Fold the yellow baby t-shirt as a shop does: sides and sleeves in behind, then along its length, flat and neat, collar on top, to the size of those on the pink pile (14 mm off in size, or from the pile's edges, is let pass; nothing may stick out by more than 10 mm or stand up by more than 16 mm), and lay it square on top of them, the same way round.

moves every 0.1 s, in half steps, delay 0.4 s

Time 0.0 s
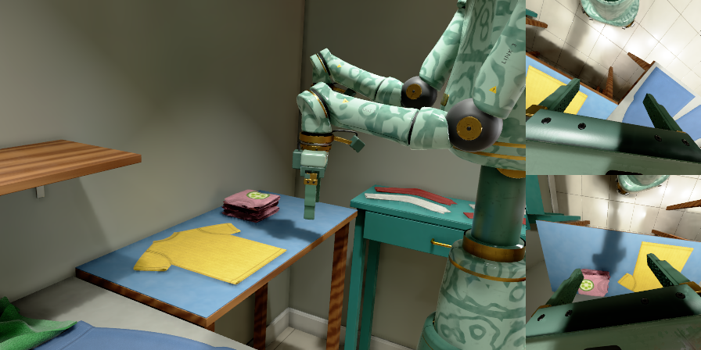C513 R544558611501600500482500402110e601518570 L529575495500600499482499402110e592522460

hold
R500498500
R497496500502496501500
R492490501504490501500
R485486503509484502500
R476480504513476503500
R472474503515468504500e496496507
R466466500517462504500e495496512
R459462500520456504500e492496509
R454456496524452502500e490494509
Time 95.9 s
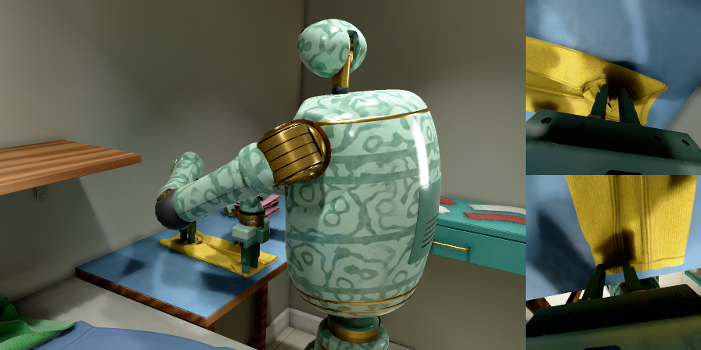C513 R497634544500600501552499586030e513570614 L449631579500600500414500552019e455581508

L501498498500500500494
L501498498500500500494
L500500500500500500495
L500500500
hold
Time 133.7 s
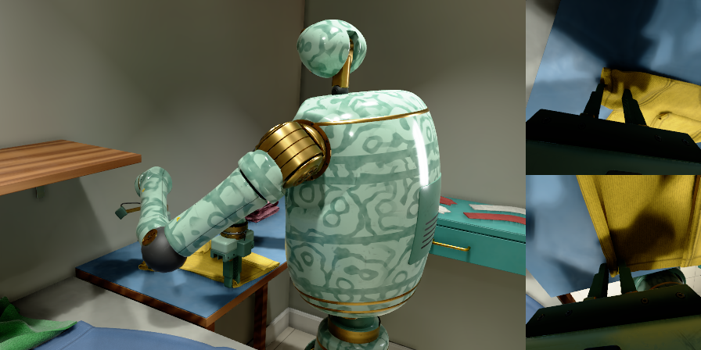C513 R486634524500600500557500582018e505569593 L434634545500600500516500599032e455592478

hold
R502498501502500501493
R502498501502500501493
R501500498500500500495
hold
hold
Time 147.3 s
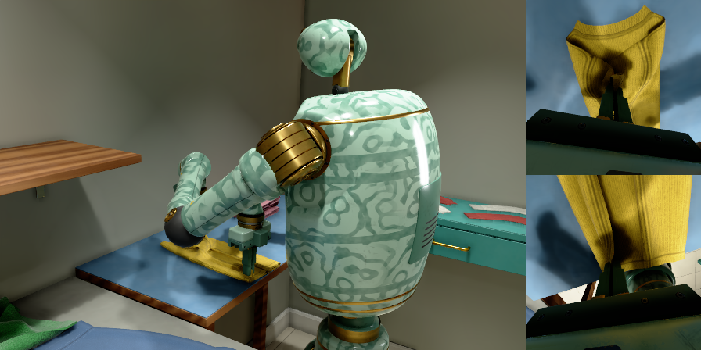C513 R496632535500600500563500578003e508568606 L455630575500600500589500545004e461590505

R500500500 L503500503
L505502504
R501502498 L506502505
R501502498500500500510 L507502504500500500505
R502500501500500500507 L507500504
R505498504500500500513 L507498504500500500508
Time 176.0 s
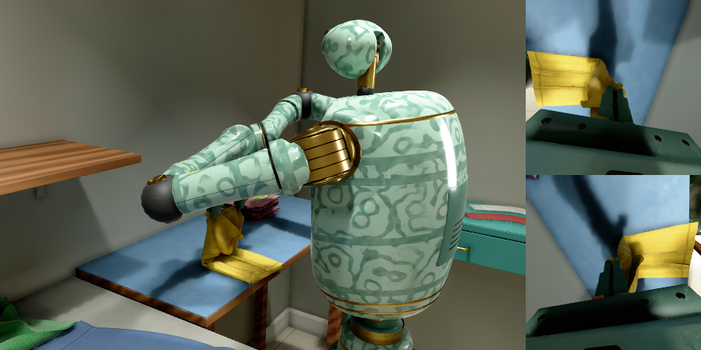C513 R486601574471594518574533442003e531533629 L469600552471594517426466558005e455567481

R521524484498500496500 L521524484
R521522484 L521524484497500497500e508520494
R523522485500500497500e494522495 L523522485497500497500
R521524487498500496500e495522496 L523524485
R521524484 L520524485500500497500
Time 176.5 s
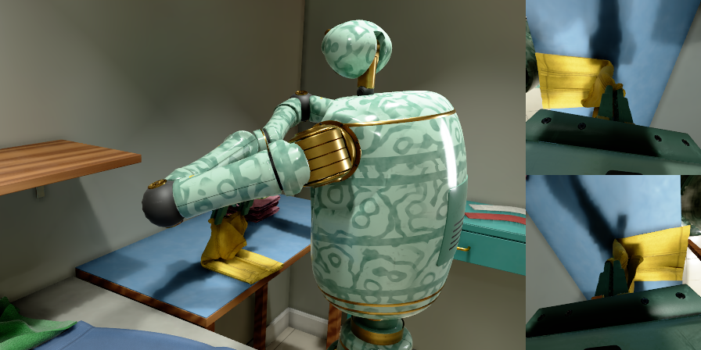C513 R490605571473595517575531442003e531535628 L473605550473595516425468558005e455569480

R520522485497500497500 L518522484498500496500
R519520487498500496500 L518520484497500495500
R519520487498500496500 L519520487497500495500
R517520486497500495500 L517520486497500495500
R518520484497500495500 L516520484495500496500
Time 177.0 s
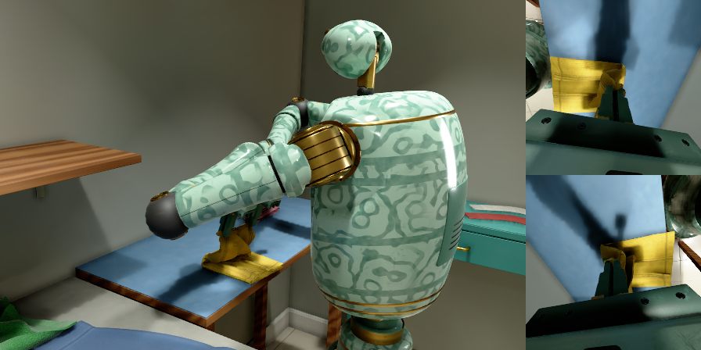C513 R496612567476596515576528441003e529540626 L479612546475596515424471559005e457574477

R518520484497500495500 L517520486497500497500
R517518486 L517518486498500496500
R517518486498500496500 L518518484497500495500
R518520484497498495500 L518520484497500495500
R516518487497498495500 L516518487498500496500
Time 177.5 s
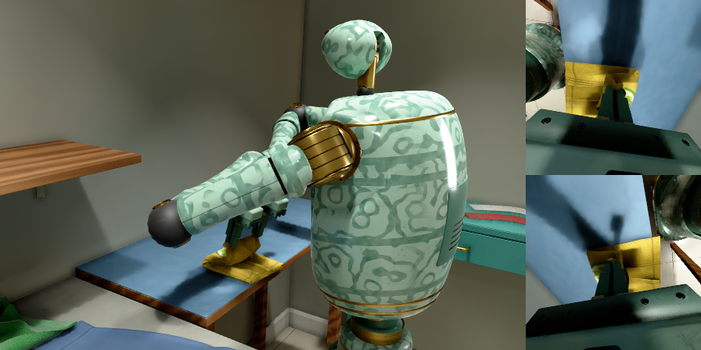C513 R500618563480597512577523440003e528544625 L483618542479597512423476560005e459577475

R511510493 L510512491
hold
hold
L500498500
R501500498 L500500500
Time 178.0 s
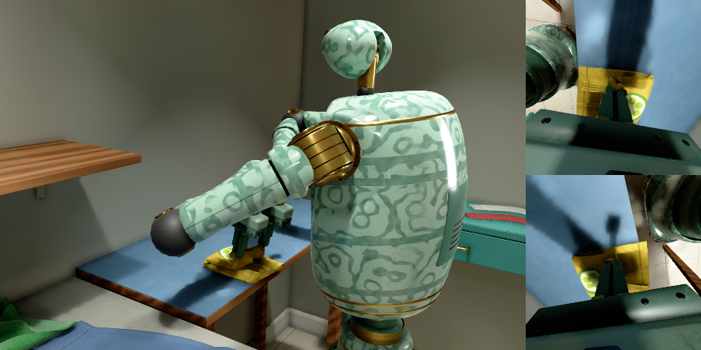C513 R505623560484598510578518440003e527548623 L488623538484598510422481560005e461581472

R505506494 L505506497
R509512492 L509510492
R510512491 L512512489e509516492
R510512491500500503500 L510514491e510518491
R512514492 L510514491e509514492
R510514491 L510514491e509510492
R510514491 L510512491500498503500
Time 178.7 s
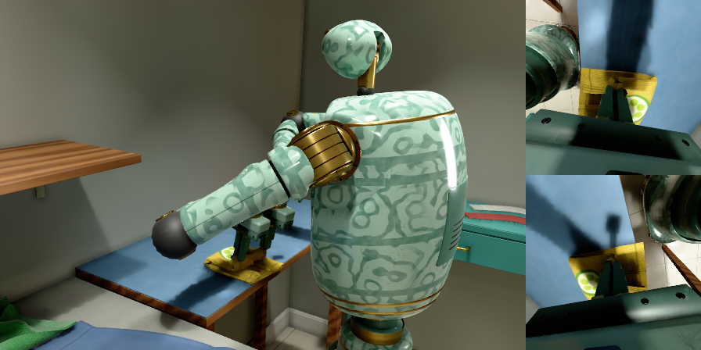C513 R506624559485598510578518440003e526549622 L489624538483598510423481560005e462582471

R510514491 L512514489
R510512491502500501500 L510514491
R510512491 L509512492
R508508494 L506508492
L503502497
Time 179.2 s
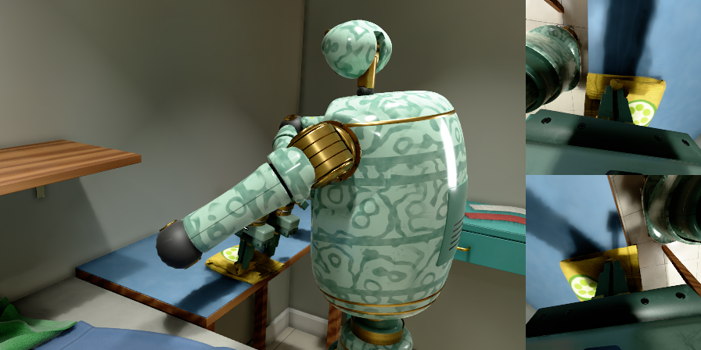C513 R508628556483598510578519440003e525553619 L492628535483598510422481560005e464586469

hold
hold
R503500500500500500510 L501500498500500500503
R504500498 L503498497500500500509
R504498498 L504498498
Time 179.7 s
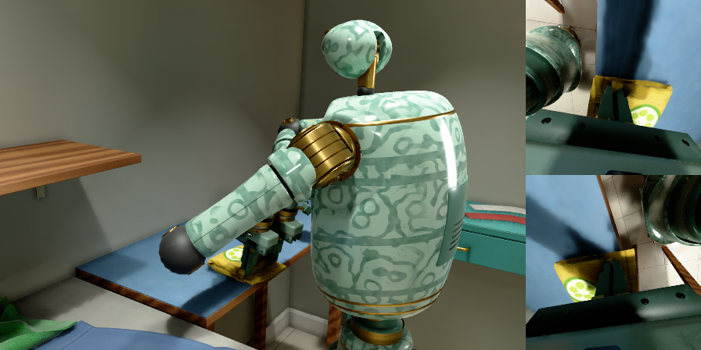C513 R511631554483598511578520441003e524554617 L494631533482598510422480560005e466588467

R503498497498500499510 L503498500500500500509
R503496497 L504496498
R504494498498500496509 L504494495500500497509
R505492497498500496500 L504492495498500496500
R503492497498502496500 L503492497497500495500
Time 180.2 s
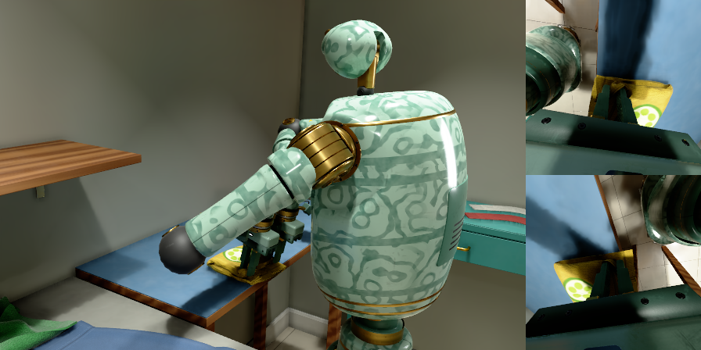C513 R511631554483598511578520441023e524554617 L494631533482598510422480560023e466588468

R500486500497500495500 L500488500495500493500
R497480503495500491500 L497482503494500492500
R497478503493500489500 L496478505495500491500
R496480502495500491500 L496478505495500491500
R495478503495500491500 L496478502493502489500
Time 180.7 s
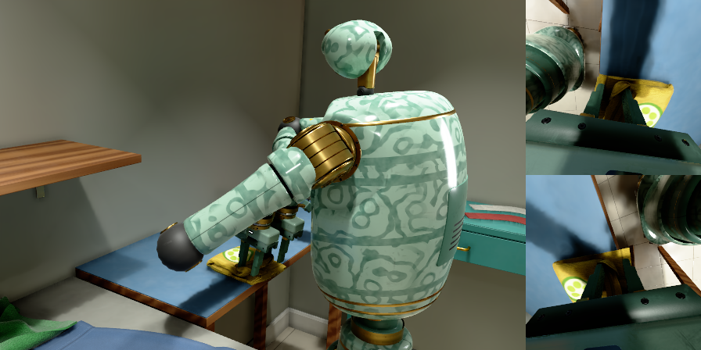C513 R512629553486599509578516440032e524553618 L495629532486599508422484560032e465586468

R496478505494500492500 L496478502493500489500
R497478503494500492500 L497478503494500492500
R497480503495500491500 L497478503494500492500
R499488502 L497486503497500495500
R500496500498500499500
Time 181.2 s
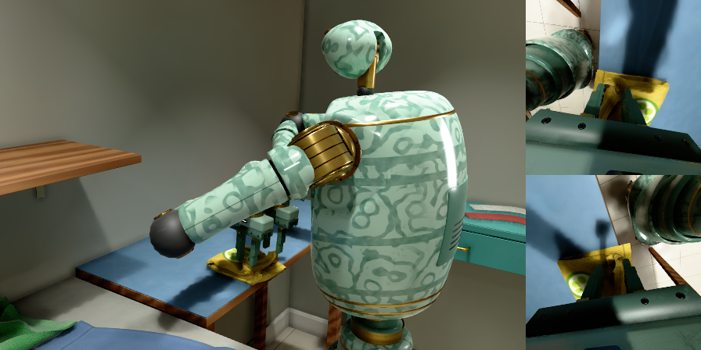C513 R511623554496600503579506439032e526550621 L494623533495600503421494561032e461581470

hold
hold
L501500498
hold
R500500500500500500509 L500500500500500500509
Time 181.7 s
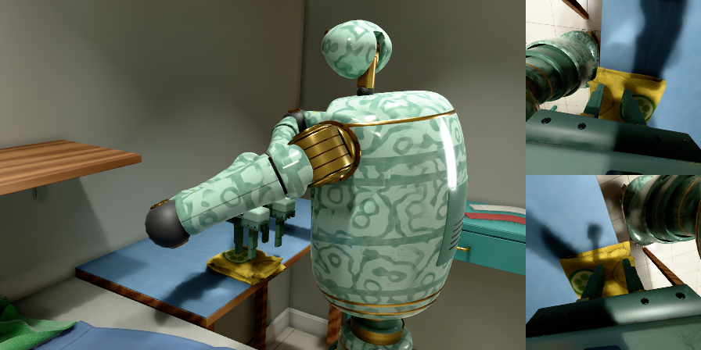C513 R510620555501600500579499439032e527548623 L493620533500600500421500561032e458576472

R493502505e503510503 L493502505e506510499
R483508512500498500514 L485508511500498500514
R477512515 L480512515
R476512516500498500509 L477512515500498500510
R476512516 L477512515
R476512516500498500510 L477512515500498500509
R476512516 L478512518500496500500
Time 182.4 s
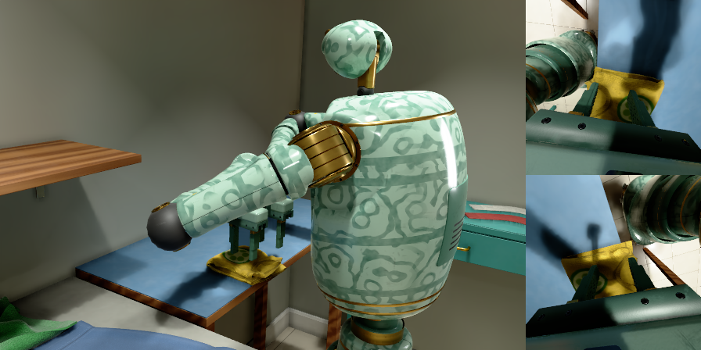C513 R508621556501600500580499440051e528550624 L492621535500600499420500560051e459578472

R476512516502498501500 L478512518
R479514513 L483514512
R488518508 L489518507
R495522503 L495522503
R496524505 L496524505
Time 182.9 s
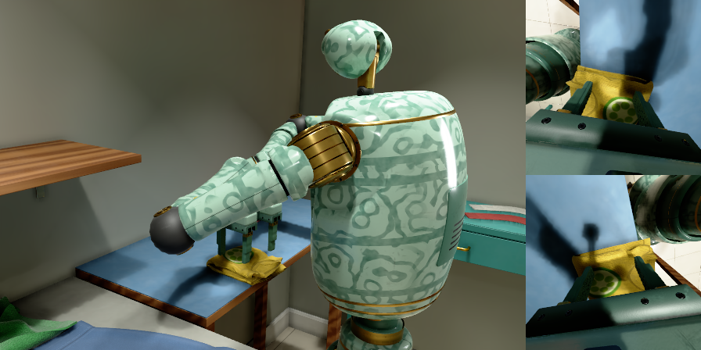C513 R501624561501600500581499441070e529553625 L485624539500600499419501559070e461580473

R497516503 L497516503
L500506500
hold
hold
R500500500
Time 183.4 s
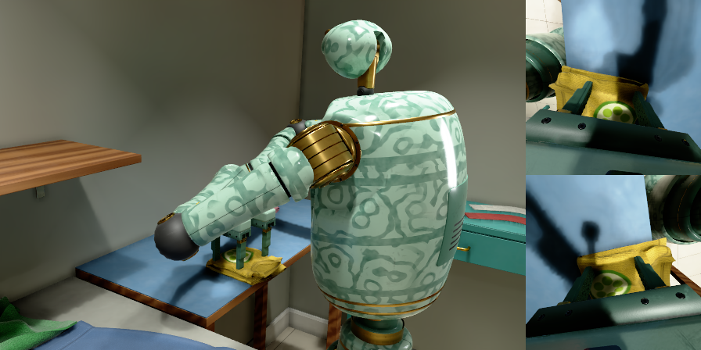C513 R498630563501600500581500442070e530556625 L482630541500600499419501558070e463584473

hold
L500500500
R501502498
L500502500
R500502500
R500502500 L501502498
L503502500
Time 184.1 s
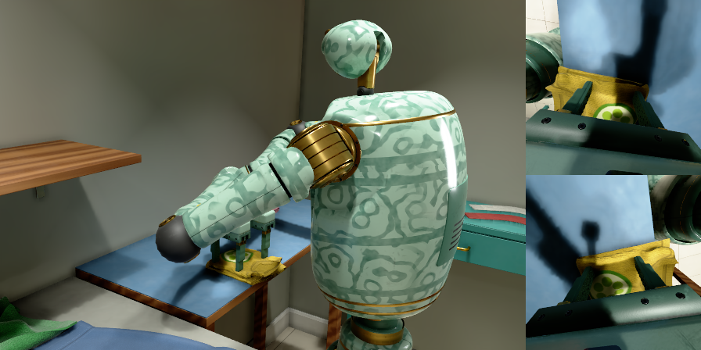C513 R498631563501600500581500442070e530557625 L481631541500600499419501558070e463584473

R500502500
R500502500 L500500500
L500502500
R501502498
hold
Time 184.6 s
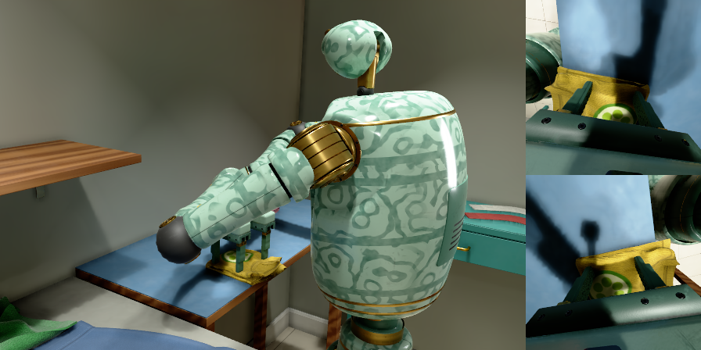C513 R498632563501600500581500442070e530558625 L482631541500600499419500558070e463585473

R502500501 L501502498
R502500501
hold
R500502500 L500500500
hold
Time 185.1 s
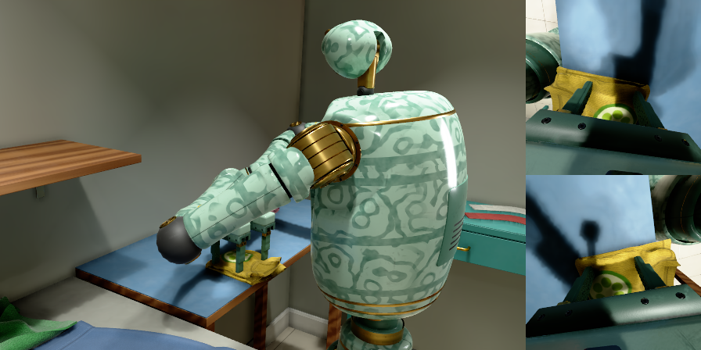C513 R498632563501600500581500442070e530558625 L481632541500600499419500558070e464585473

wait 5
L500502500
R501502498
hold
hold
hold
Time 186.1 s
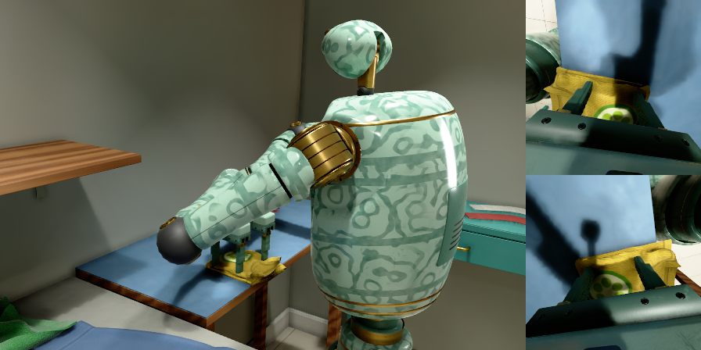C513 R498632563501600500581500442070e530558625 L481632541500600499419500558070e464585473

R500502500 L500502500
hold
hold
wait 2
L503502500
R504502498498498499500 L505502497500498500500
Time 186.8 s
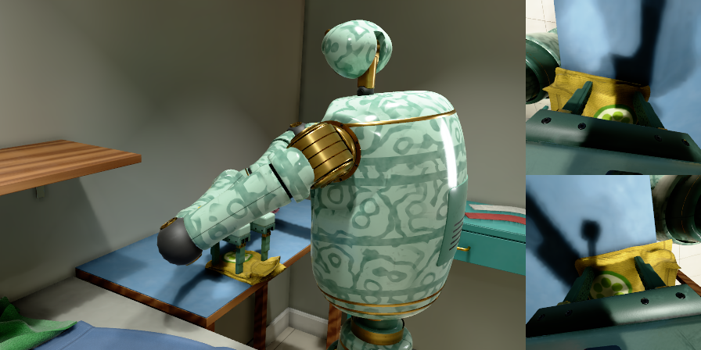C513 R498633563501600500581500442070e530558625 L481633541500600499419501558070e464586473

R507502498 L507502495
R508500496500498500500 L509500495500498500500
R507502495500496500500 L509500495500496500500
R507502495 L508502494
R507500495500498500500 L508502494500498500500
R507500495 L509500495
R507502495500498500500 L509500495500498500500
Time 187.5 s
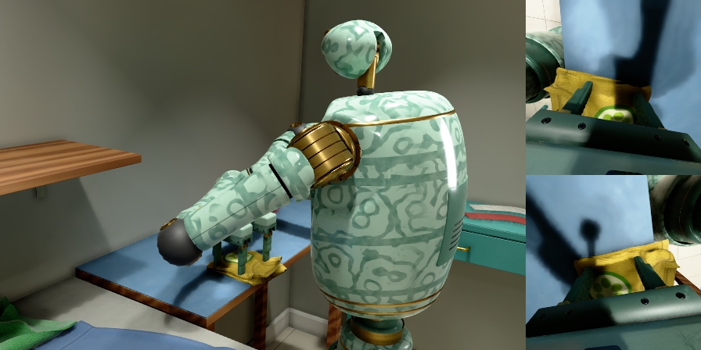C513 R499633563501600500582499443070e530559625 L483633540500600499418500557070e464586472

R508502496500498500500 L508502496500498500500
R508502496500498500500 L508502496500498500500
R505502497500498500500 L509500495500498500500
R505502497500498500500 L508502494500498500500
R508502496500498500500 L508502494500498500500
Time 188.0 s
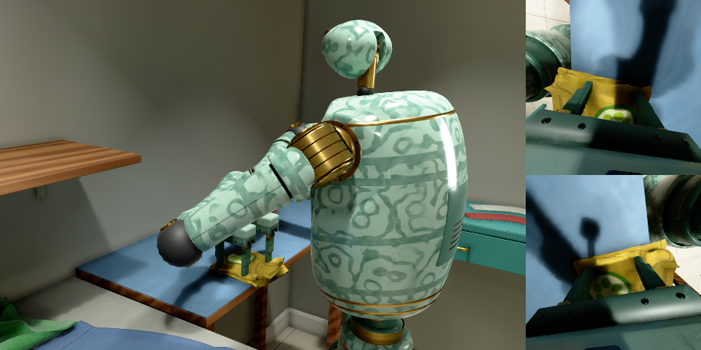C513 R500633562501600500583499445070e530559625 L485633539500600500417500555070e464586471

R508502496500496500500 L509500495500498500500
R507502495 L509500495500498500500
R507502495 L507502495498496499500
R508502496500498500500 L507502495
R505502497 L507502495
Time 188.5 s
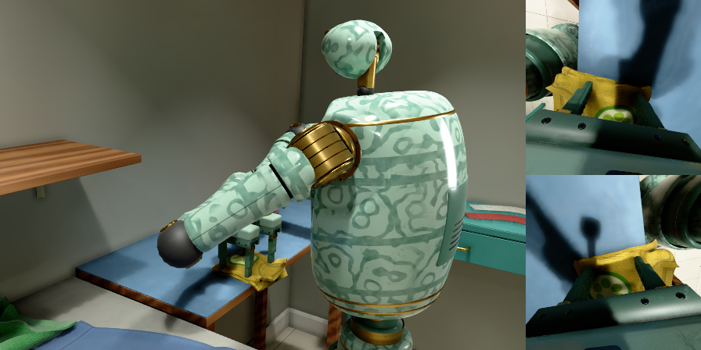C513 R502633561500600500585500447070e530559624 L487633538500600500415500553070e464586471

R504502498
hold
hold
hold
hold
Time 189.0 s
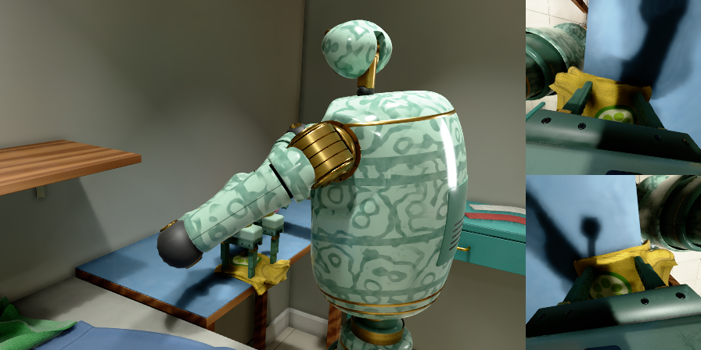C513 R503633560500600500586500448070e530559624 L489633537500600499414500552070e464586470

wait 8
R501496498 L501496498
R501492498 L501492498502498501500
R500490500 L500490500
R500488500 L500488500
R500484500 L500482500
R500478500 L500476500
R501474498 L503474500
R501474498 L503474500
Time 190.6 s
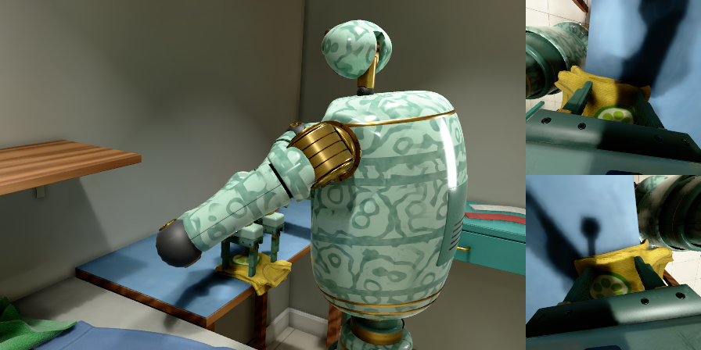C513 R503632560500600500586500448070e530558624 L489632537499600500414500551070e464585470

R501474498 L500474500
R500476500 L500476500
R502486501 L501486498
hold
R500498500
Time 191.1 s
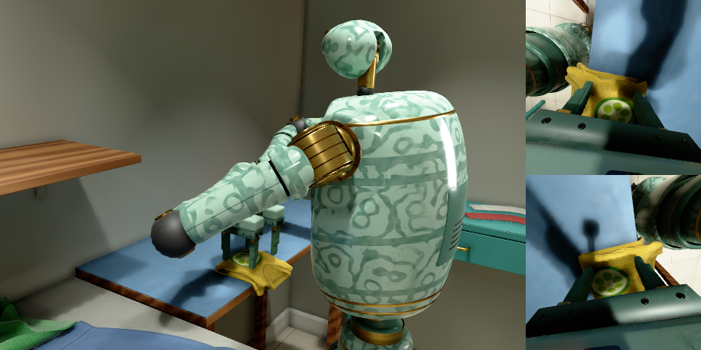C513 R503626560500600500586500448070e529554625 L489626537499600500414499551070e461581472

hold
hold
B493501500
B481502500
B469503500
B458503500
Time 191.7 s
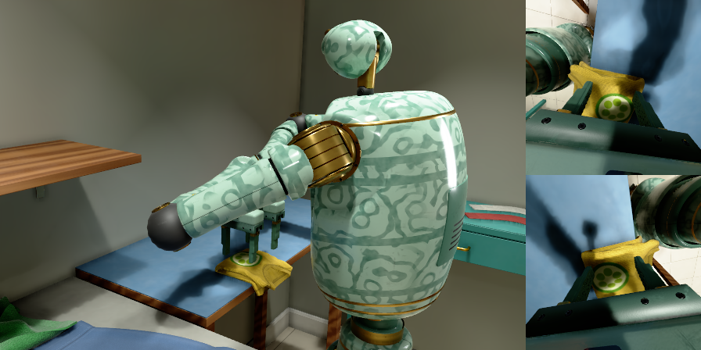C513 R503623560500600500586500448070e529551625 L489623537500600500414500551070e459578472

B449504500
L503498500 B442505500
B439506501
B439505501
B442505500
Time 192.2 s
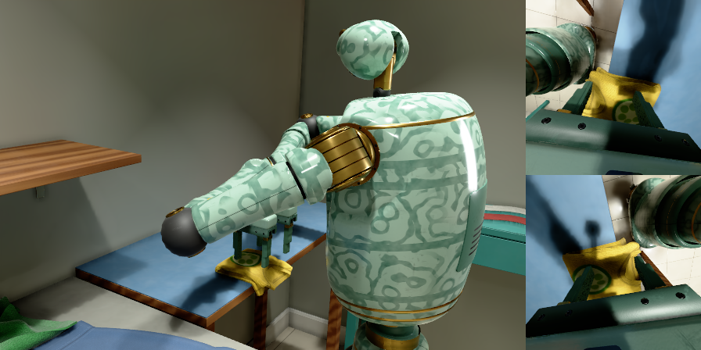C513 R513623552500600500586500448070e539551618 L499623529500600500414500551070e470578465

B447505500
B455504500
B466503500
B478502500
B491501500
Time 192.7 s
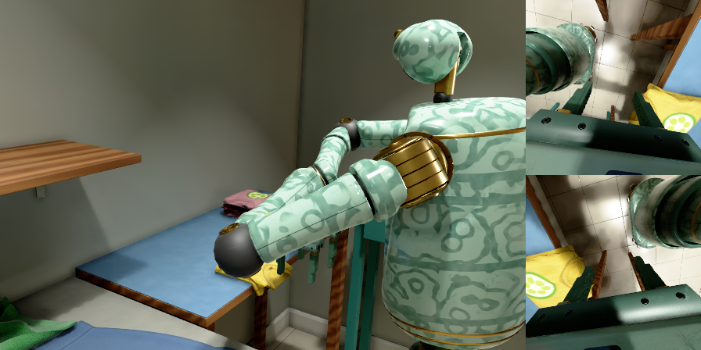C513 R540623533500600500586500448070e566551598 L526623510499600500414500551070e496578445

hold
hold
hold
hold
hold
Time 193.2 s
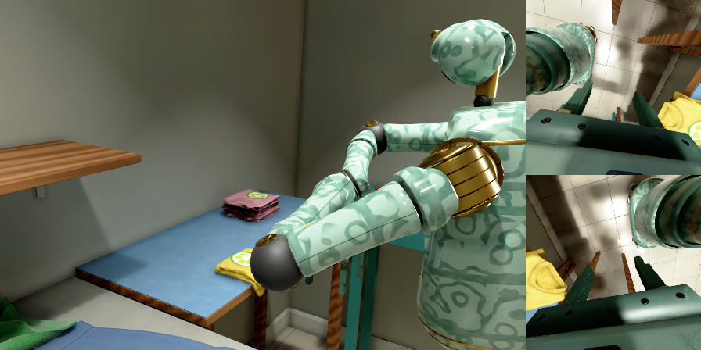C513 R554622523500600500586500448070e579551589 L540622500499600500414499551070e510578436

hold
hold
Re507528504
Re517560504
Re521574499
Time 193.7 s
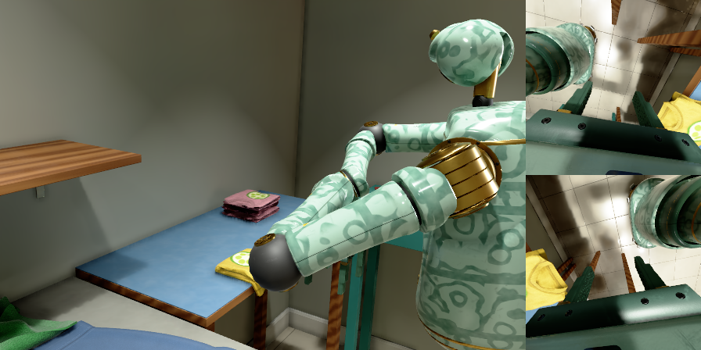C513 R553623523500600500586500448070e579551589 L539623500500600500414500551070e509578436

Re522574495
R501500498e522572489
Re523566485
Re516544487
hold
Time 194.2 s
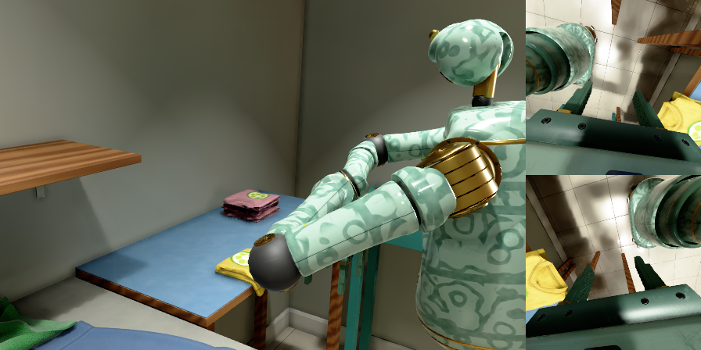C513 R553622523500600500586500449070e582561589 L539623500500600500414500551070e509578436

hold
R488500508505498512503 L490500509505500512503
R479500516508498525504 L480500517511498522504
R476500519510498529500 L478500521512498526500
R476502519510498529500 L478502521513498529500
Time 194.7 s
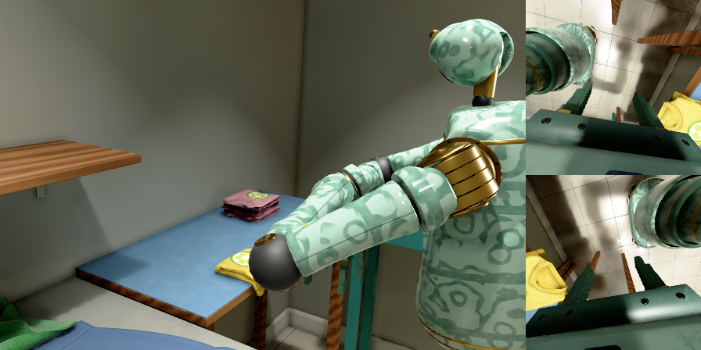C513 R553623523500600500586500448070e586575587 L539623500500600500414500551070e509578436

R475502518510496529500e520522504 L478502521513500529500
R476500519510496529504e522524505 L476500522512500526505
R476498519510498529500e522520505 L475498521512498526500
R476500519511498527500 L478498521512498526500
R478500518511498527500 L479500519511498527500
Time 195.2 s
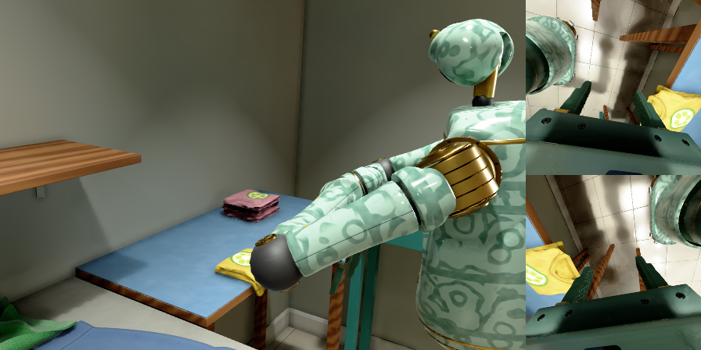C513 R548623527480598507584520450074e589577588 L534623504480598508415479549074e510579438

R476498516510496529505 L479500519511498527504
R475498518510496529500 L478498521511500527500
R478498518508498528500 L478498521514500527500
R478498518508498528500 L479496519514498527500
R478498518510496529504 L480498517512498526505
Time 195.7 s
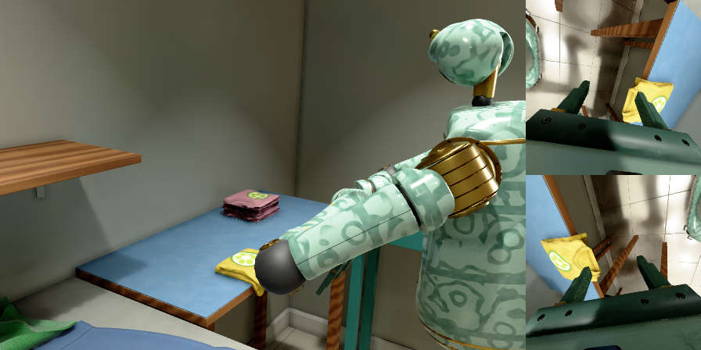C513 R541623532455588515577547456078e595583590 L527623510456588518423453544079e512583441

R484506513511496527500 L486508514511498525500
R491516511511496525503 L490516509512496523500
R494520508511494525500 L492518506512496523500
R492520506511494525503 L495520506512498523505
R492518506512494523500 L495520506512496523500
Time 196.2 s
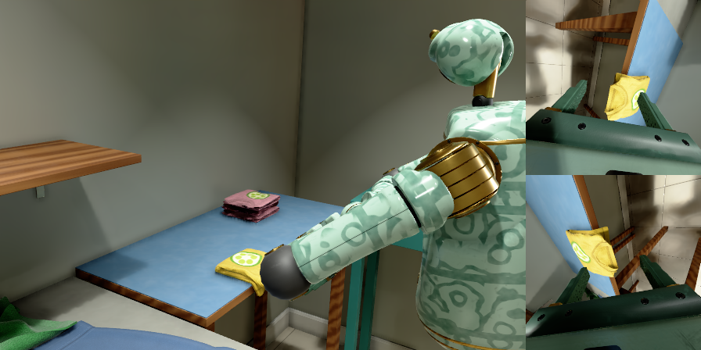C513 R535623537435573519564567462087e600585593 L522623515437573525437433538088e514586443

R495518506512494523503 L493518505512496523503
R495520506511492525500 L495518506512496523500
R495520506509492523500e501504498 L495518506512496523503
R495518506511494522500e498506496 L495520506512496523500
R493518505512494523505e499510492 L495520506513498521500
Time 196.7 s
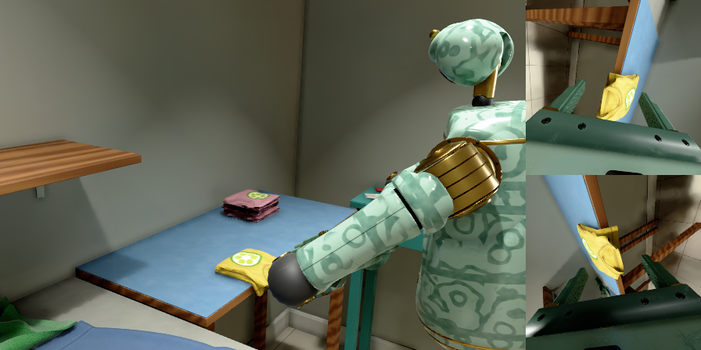C513 R531628540417551522546585474093e604587593 L519628518420552530455415526093e518591445

R495518503512494523500e502512488 L496518505513498521500
R496518505511494525503e502514486 L496518505512496523505
R496518505511494525500 L496518505512496523500
R496518505509494520500 L497518503510496519500
R499510502505496512500 L499510502505498512500
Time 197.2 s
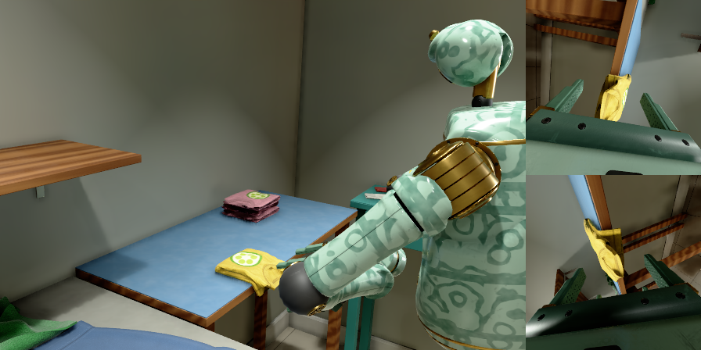C513 R530634541406529521526595486101e605589592 L517634519410529532474404515099e523596449

L500502500502500504500
hold
hold
hold
hold
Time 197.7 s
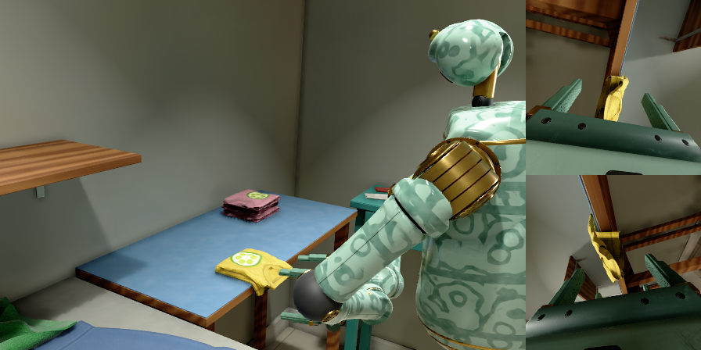C513 R529639542402508517507600495104e605593588 L516639520405508531493400505104e530601452

L500500500
L497500500
hold
L500500500
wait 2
R487496510 L488494508
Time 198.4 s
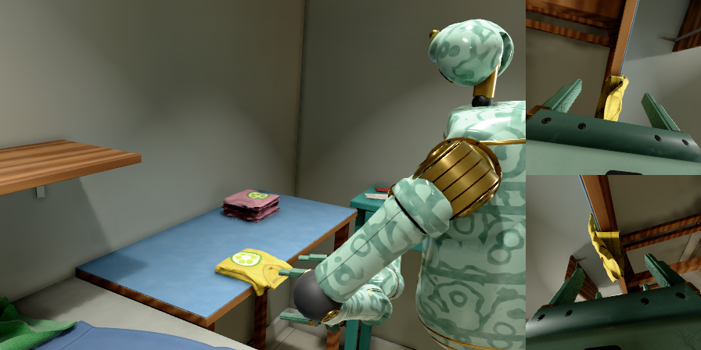C513 R529639542402508517507600495104e605593588 L515639521405509531493400505104e530601452

R472494518 L473490517
R467494522 L467490522e481478520
R467494522 L467490522e482476522
R468494520 L468488520e483478517
R469494519 L469490519e484480516
R474494515 L474492515
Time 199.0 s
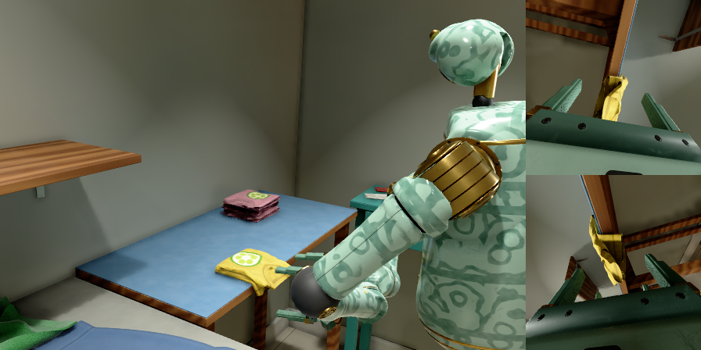C513 R526638544402508517507600495104e604592589 L512638522405508531493400505104e528599453

R480494512 L483492512
R484494510 L488494508
R484494510 L486494507
R484494510e487488500 L485494508
R485494508 L488494508
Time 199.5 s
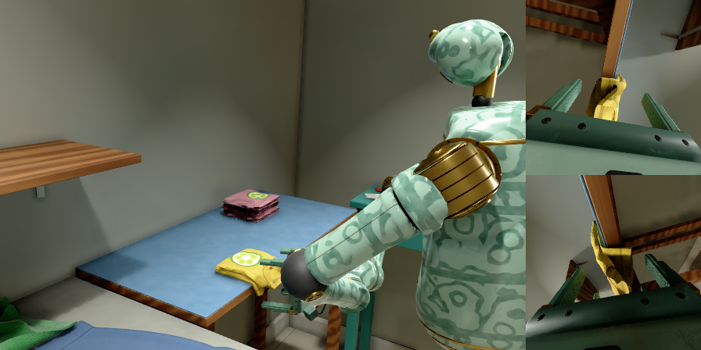C513 R517637550402508517507600495104e600588590 L503635528405508531493400505104e524593458

L493496505
R499498502
hold
hold
R500496500500500500497 L501496498500500500497
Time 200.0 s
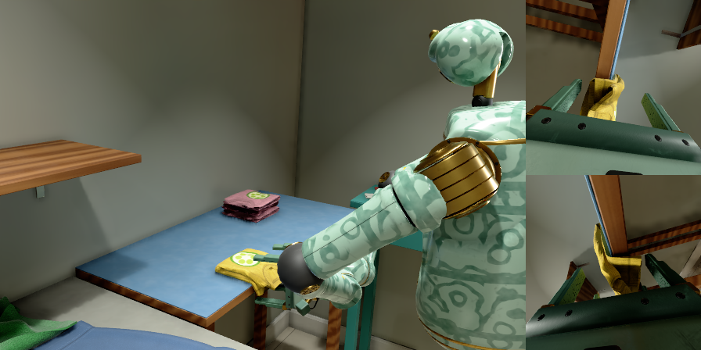C513 R512635552402508517507600495104e598585590 L500634530405508531493400505104e522591460

R503494500500500500494 L501492498500500500494
R503494500 L501492498
R501494498500500500497 L503492500500500500497
R505496497 L504494498
R511496493502500501497 L507498495500500500497
R513498490 L508498494
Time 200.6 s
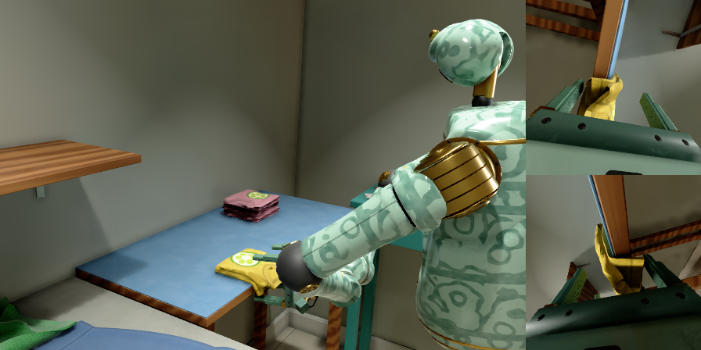C513 R512635553402508517507600495098e598585590 L499633530405509531492400505098e522591460

R512498492500500500496 L507498495500498500496
R511498493 L507498495
R511496493500500500496 L508498496500500500496
R511496493 L507498495
R508496494500500500496 L507496495502500501496
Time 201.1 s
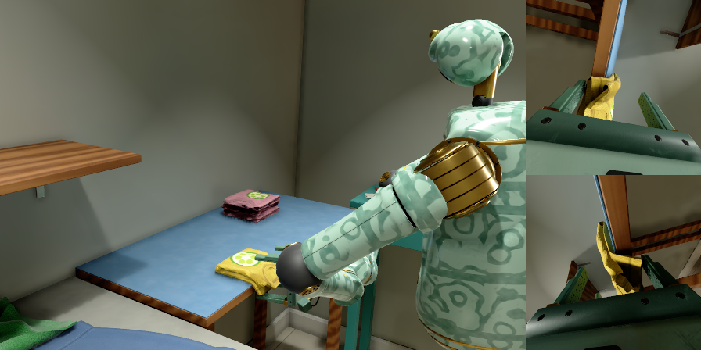C513 R514634552402508517507600496092e599586591 L501632530405509531492400505092e522591458

R507496495 L505496497
R508494496500500500496 L505496497500500500496
R508492496 L505496497
R507494495 L504496498
R503496497
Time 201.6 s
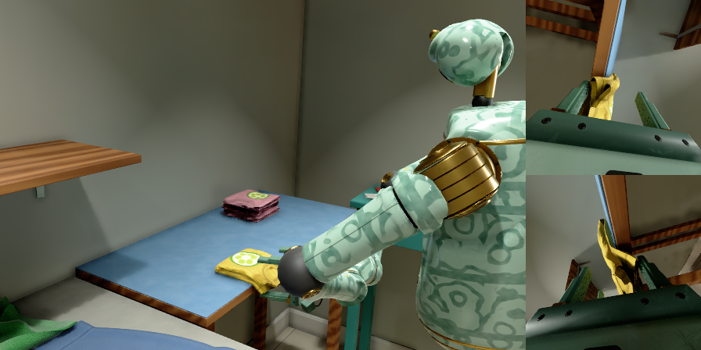C513 R516633550402508517507600495080e600586591 L502632528405509531492400504080e522592457

L501498498
hold
hold
hold
hold
hold
